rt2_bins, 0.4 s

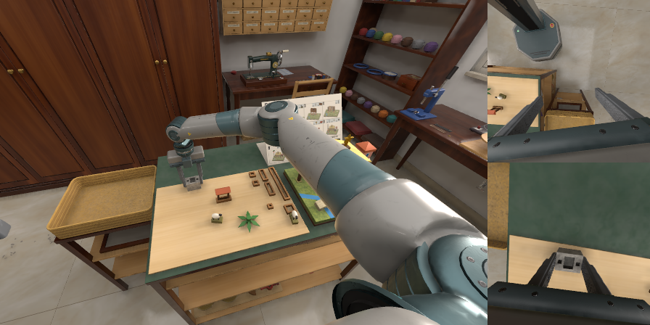R 726 -99 838, 0 0 -100, -19 -98 0, 57. L 462 319 1150, 0 0 -100, 0 100 0, 128. Base. Head -27 41. Camera 131 -36 1447, 66 -34 -67, -45 -89 0

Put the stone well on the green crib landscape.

0 128 127 139 128 128 128 163 128 128 128 128 128 128 0 128 128 128 128 128
